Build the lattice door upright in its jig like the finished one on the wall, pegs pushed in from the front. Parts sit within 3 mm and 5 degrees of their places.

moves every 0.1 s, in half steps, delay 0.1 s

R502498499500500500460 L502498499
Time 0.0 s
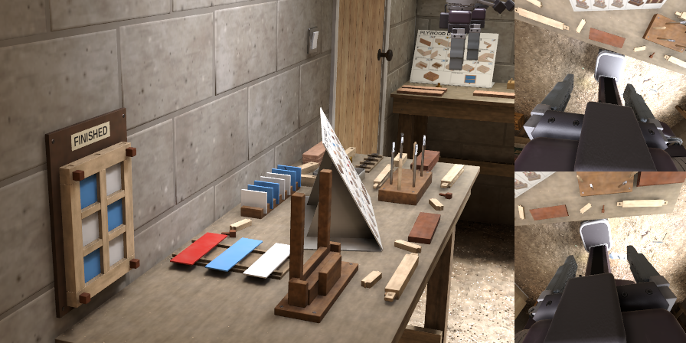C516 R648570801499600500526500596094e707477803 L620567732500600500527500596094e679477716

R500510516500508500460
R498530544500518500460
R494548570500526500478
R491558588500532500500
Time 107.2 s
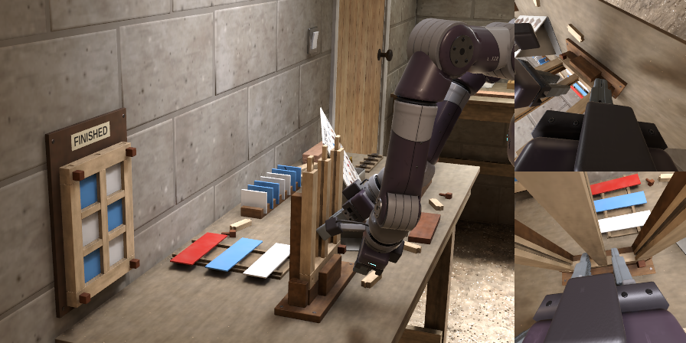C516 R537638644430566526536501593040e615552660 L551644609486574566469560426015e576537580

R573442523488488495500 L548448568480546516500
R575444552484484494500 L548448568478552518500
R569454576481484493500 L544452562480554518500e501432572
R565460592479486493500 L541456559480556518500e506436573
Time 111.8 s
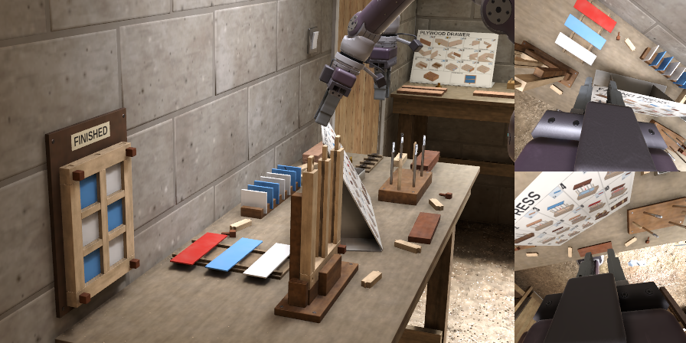C516 R582592768499600500539500592027e631496738 L537596707459591500500500600030e600503666

B525501500
R494502500499500498500 B536501500
B545502500
B551502500
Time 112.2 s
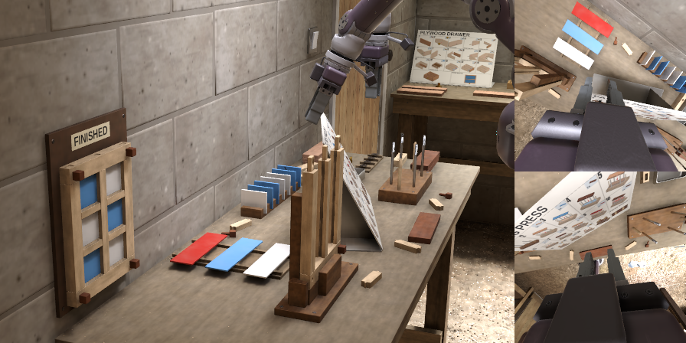C516 R574592771499600500539500592027e621497741 L529595710459591500500500600030e591503670

B554502500
B555501500
B554501500
B550501500
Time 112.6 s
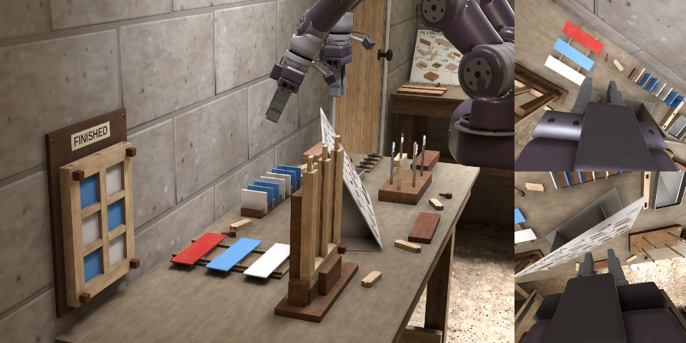C516 R551593780500600500539500592027e600497749 L506596718460591500500500600030e570503677

B542501501
B532501501
B521501500
hold
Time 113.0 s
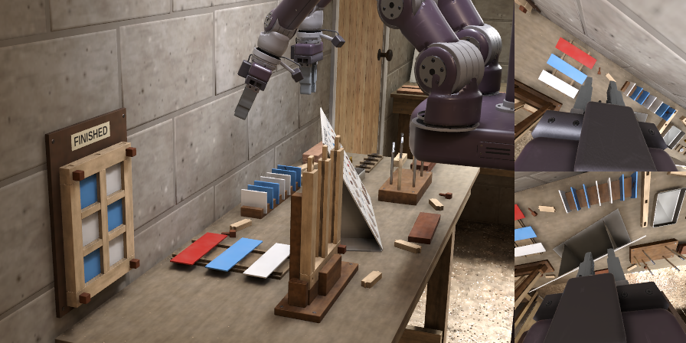C516 R534592785500600500538500592027e584496755 L489596724460591500500500600030e553502683

hold
hold
hold
hold
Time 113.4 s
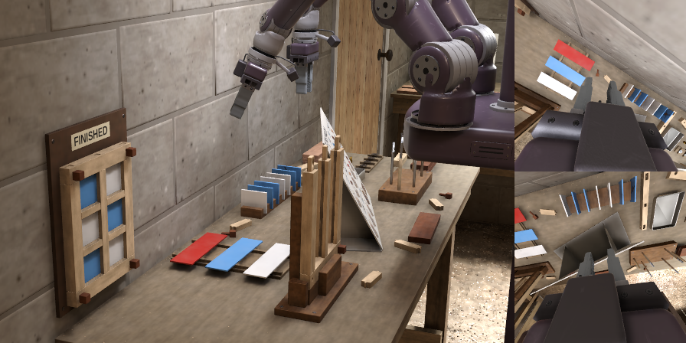C516 R533592787500600500539500592027e581496756 L488596726459591500500500600030e551503684

hold
hold
hold
hold
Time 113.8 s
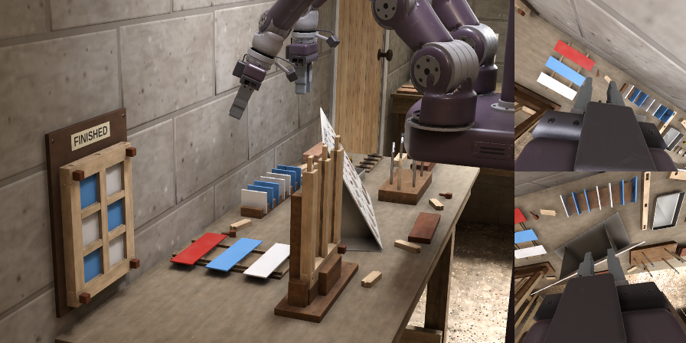C516 R532593787500600500539500592027e581497756 L487596725460591500500500600030e550503684

hold
R487526504 L501532498
R468558513 L499568498
R456582520500498500500 L499596498
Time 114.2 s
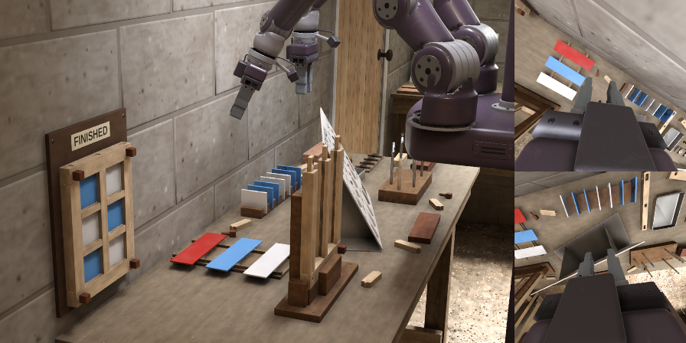C516 R531594787500600500539500592027e580498757 L488598725459591500500500600030e550504685

R449592525 L500606500
R449596525 L504612499
R453598523 L505614496
R460600521 L505614496
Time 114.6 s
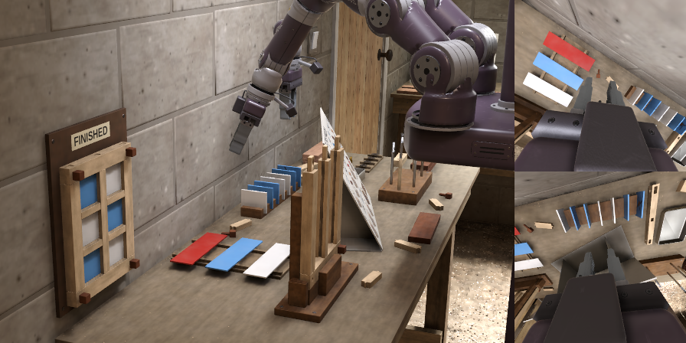C516 R521613793501600500538500593027e568515764 L487621726460592500500500600030e544518691

R470606519 L503614497
R489604513 L501608498
R506598507 L501600498
R511578501 L503578497
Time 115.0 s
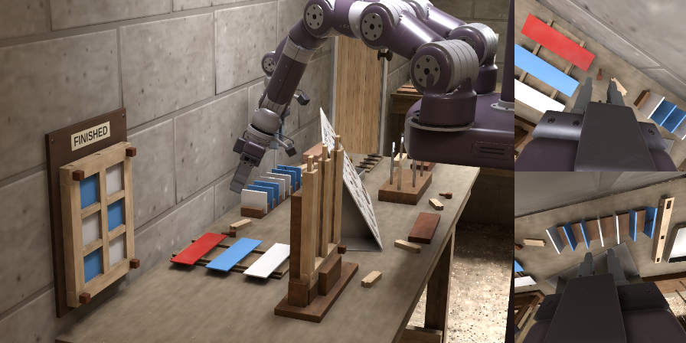C516 R514636797501600500538500593027e561537768 L488645726460592499500501600030e540537696

R508558498 L505556496
R501528498 L501526498
L501508498
hold
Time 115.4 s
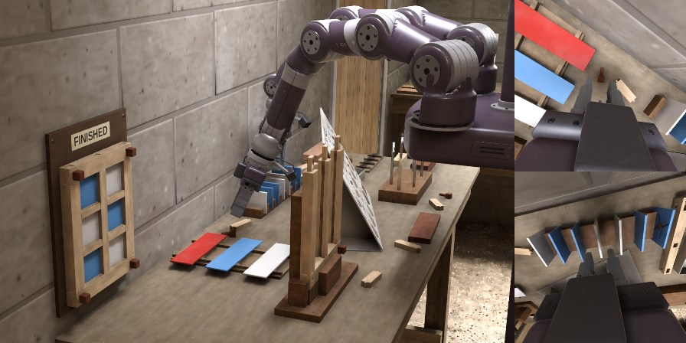C516 R515649798500600500538500593027e560546770 L488658726460591500500500600030e539549697

hold
hold
L501498498500498500500
L499506498
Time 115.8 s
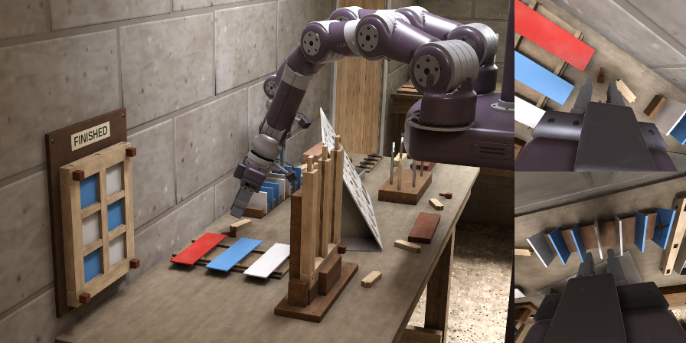C516 R515649798500600500538500593027e560546769 L488658726459591500500500600030e539549697

L498518499500496500500
L497528497500492500500
L496532499501492502500
L498524499501494502500
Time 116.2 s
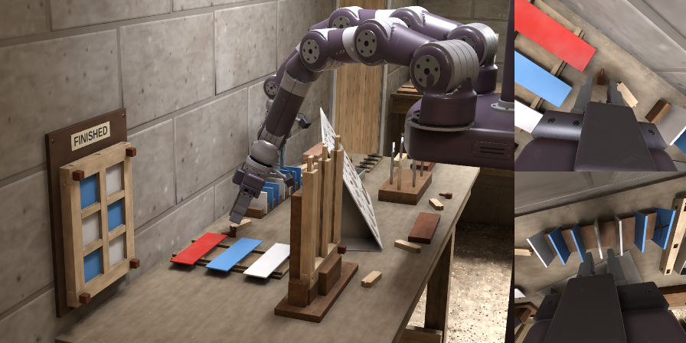C516 R515649798500600500538500593027e560546769 L487663726460591498496501600030e539553697

L499510498
hold
hold
hold
hold
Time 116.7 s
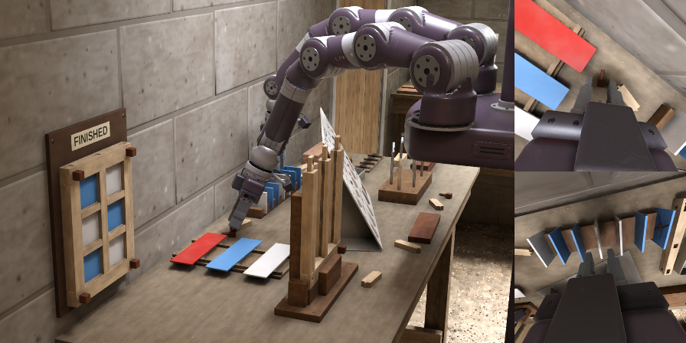C516 R515649798500600500538500593027e560546769 L487666726459591497494500600030e539557697

R499512496500502500500 L501502498500502500500
R495528497 L501506498500504500500
R498532499 L501512496
R499526498 L501518496
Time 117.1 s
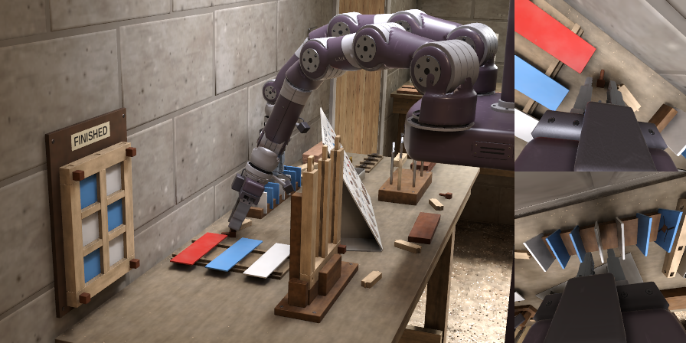C516 R514653798500600500539500592027e560550769 L486667726459591498495500600030e539558697

R501524498 L501520498
R501520498 L501518498
R503514497 L503516497
L503514497
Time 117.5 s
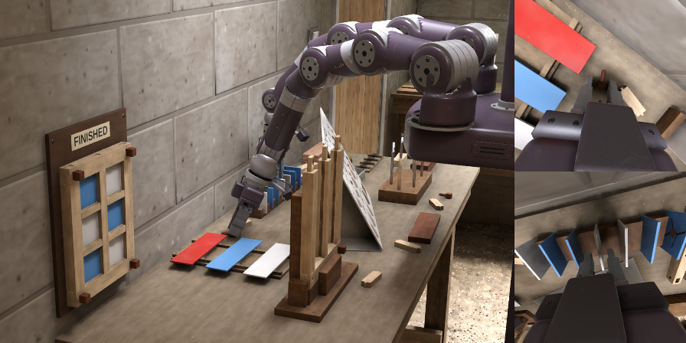C516 R514658798500600500539500592027e560556770 L486671726459591498495501600030e539562697

L501508498
hold
hold
hold
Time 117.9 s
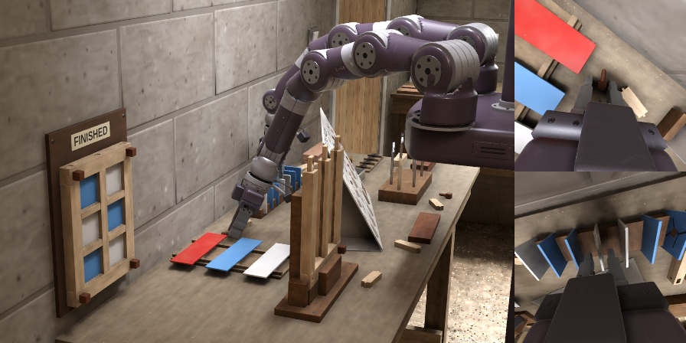C516 R514658798500600500539500592027e560557770 L486672726459591498495500600029e539564697

L501502498
R501496498500500500473 L501500498500500500470
hold
R501498498
hold
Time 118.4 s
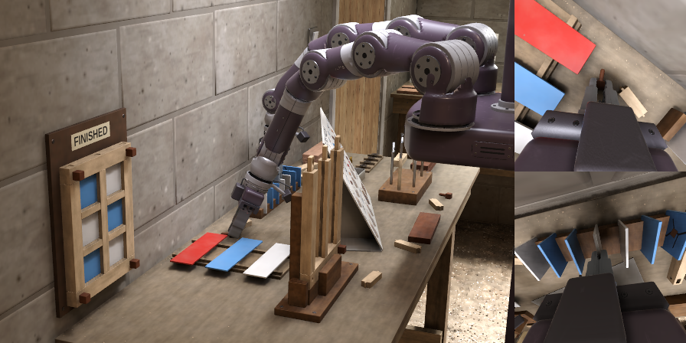C516 R514658798500600500539500592004e560557770 L486672726459591498495500600015e539564697

hold
hold
R501478498 L502470493
R501456498 L503436489
R499436496 L503404474500496500500
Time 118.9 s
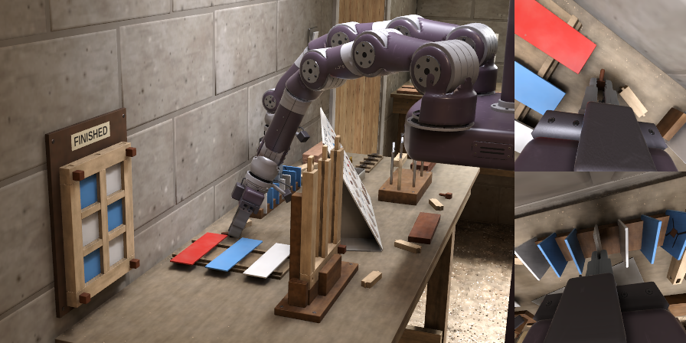C516 R514657798500600500539500592004e560555770 L486671726459591498496500600015e539562697

R496428487500498500500 L507390457500492500500
R484414463500492500500 L507382444499492498500
R471406440500484500500 L507382436499490498500
R459408420499480498500e493462473 L506384430498488499500e503384460
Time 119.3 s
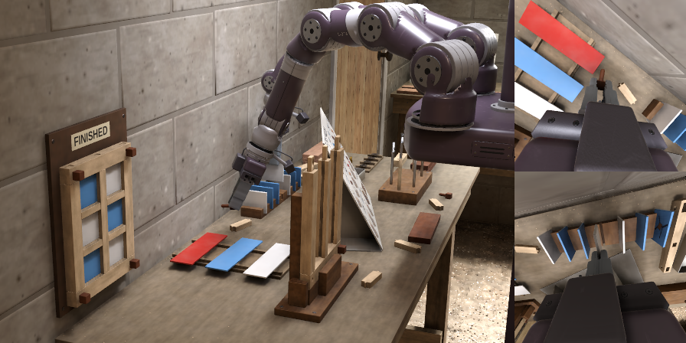C516 R513642795499600500536500593004e560541767 L487649719459591497492499600015e539539693

R457414410499476498500 L507386428498488499500e509388456
R461418403500470500500 L508386425498488501500
R468422401500466500500 L508386425498488501500
R484428398500462500500 L514394422498486499500
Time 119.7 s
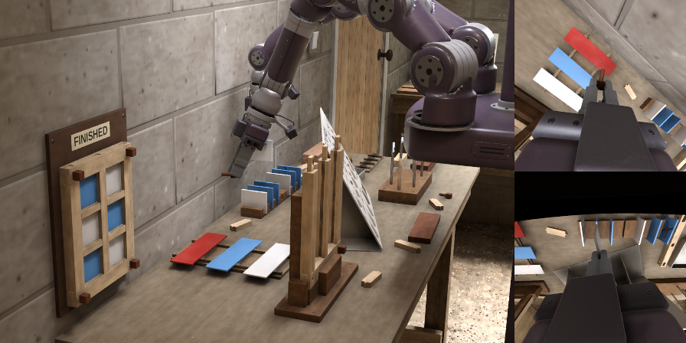C516 R504624777500600500519500598004e558529755 L488625704459591494484499599015e542514683

R500428396500460500500 L514396417499484498500
R519434395498460499500 L521406409500482500500
R531438396498460499500 L527416401498482501500
R545444398499458498500 L533430393498480499500
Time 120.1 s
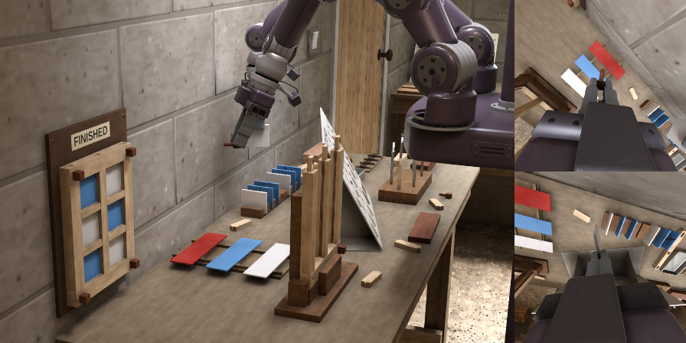C516 R503609755500600501491499600004e561515742 L490603687460591490474499597015e549496669

R554448402499456498500 L539444387498476499500
R559450405498456499500 L544458382498474499500
R563452406498456499500 L548470381498474499500
R567454405499456498500 L550478380499478496500
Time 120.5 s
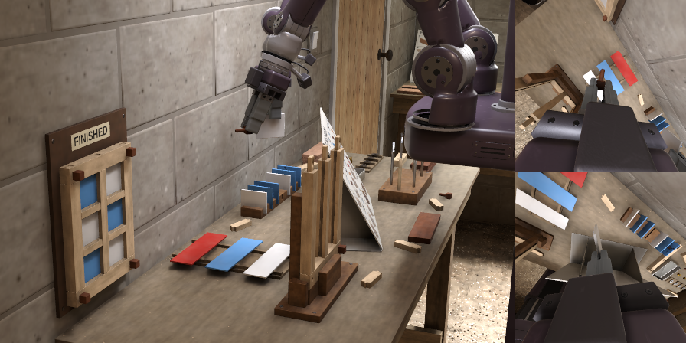C516 R513598734499600501461499592004e570502731 L498591664463591484459499591015e559485655

R570458406499454498500 L554482381500484492500
R573466411498454499500 L554484381503492489500
R582474415498454499500 L556486381505498488500
R590488421499456498500 L557488383506502490500
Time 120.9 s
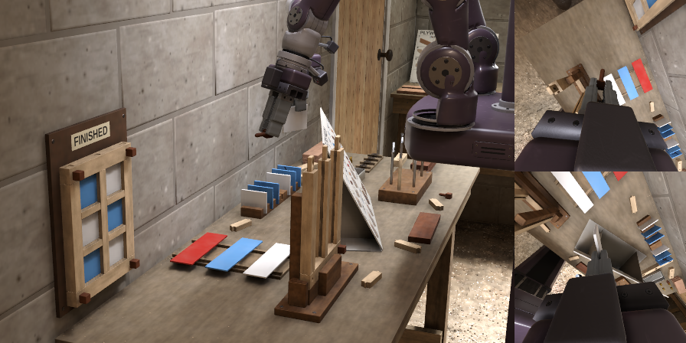C516 R527590714499600501433499575004e583491721 L508588638469593482450500586015e568480643

R598500427499458498500e546462471 L558494387506504490500e537498461
R605516438499462498500 L562514394502508493500
R606528448499466498500 L565534405499516496500
R594532464498474499500e522492488 L566558430489528497500e488522464
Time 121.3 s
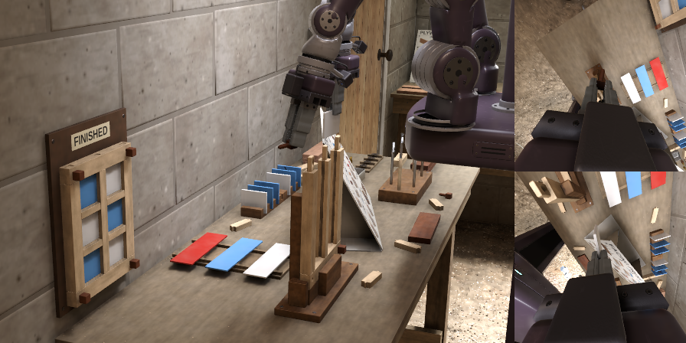C516 R548590698499600501414499551004e594484715 L519588614474596488453499588015e574478634

R579532476498478499500e519494485 L562580454482538495500e478540465
R547522489e508498492 L555592481479548493500e463550463
R516506498499496498500e501498496 L549594497482552495500e450556456
L546600510489550499500
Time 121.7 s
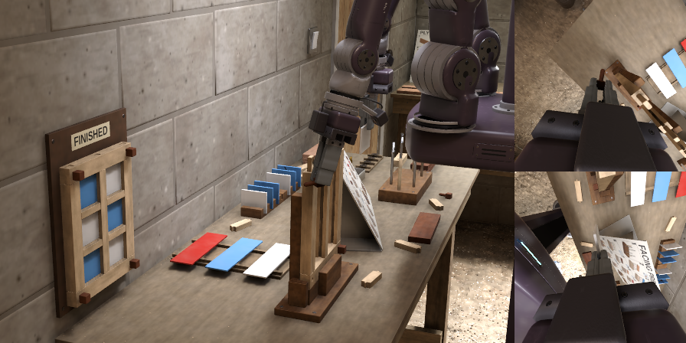C516 R563596692499600500407499538004e599482712 L531604604474595485478509597015e569485626

L539604522503544503500
R500500500 L540608533514540505500
L541610534517534508500
L534608534515528510500
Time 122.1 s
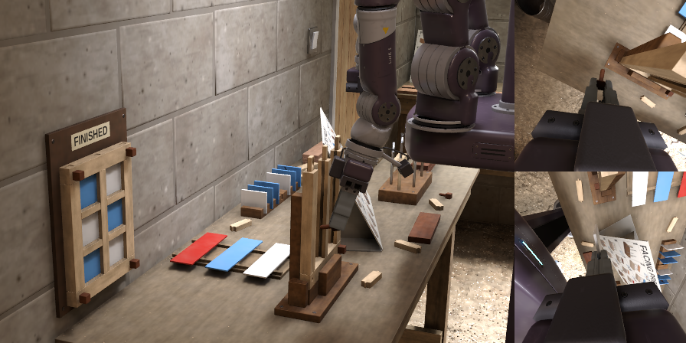C516 R563596692500600500407500537004e598482711 L539627607470595495511509599015e556503610

L529606536513524511500
L514594536511524509500
L498576532507524509500
L482550526504516505500
